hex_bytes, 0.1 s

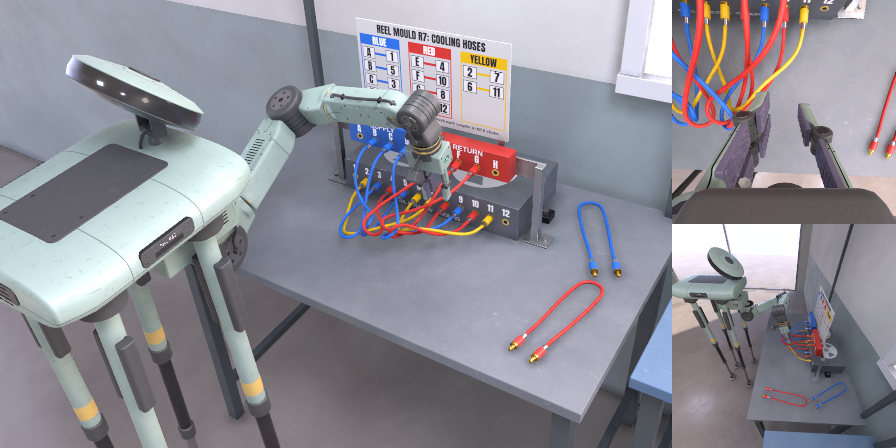R 125 966 1377, 16 96 24, 83 0 -56, 30. Base. Camera 1210, -7 60 80, 99 11 0

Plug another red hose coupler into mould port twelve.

800800800800800800BFF819700802
